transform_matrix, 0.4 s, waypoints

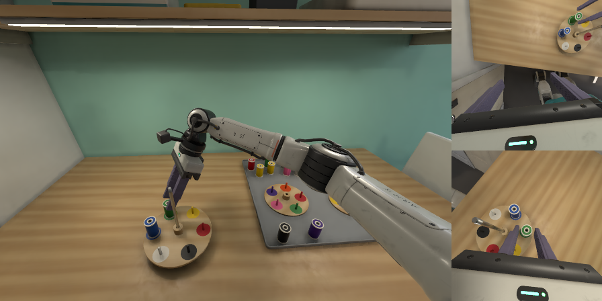R 557 3 90, -6 46 -88, 99 12 0, 42. L 370 270 297, 0 0 -100, 0 -100 0, 128. Base. Head -20 30. Camera 155 -30 473, 81 -29 -50, -34 -94 0
right matrix: -0.106 0.993 -0.058 0.557 0.878 0.121 0.463 0.003 0.467 -0.002 -0.884 0.090; gripper: 0.042
left matrix: 1.000 0.001 0.000 0.370 0.001 -1.000 -0.001 0.270 0.000 0.001 -1.000 0.297; gripper: 0.128
base: 0.000 0.000 0.000
head: -0.346 0.523

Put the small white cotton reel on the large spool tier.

right matrix: -0.039 0.999 -0.019 0.566 0.884 0.043 0.465 -0.076 0.466 0.001 -0.885 0.120
left matrix: 1.000 0.001 0.000 0.370 0.001 -1.000 -0.001 0.269 0.000 0.001 -1.000 0.297
head: -0.344 0.524
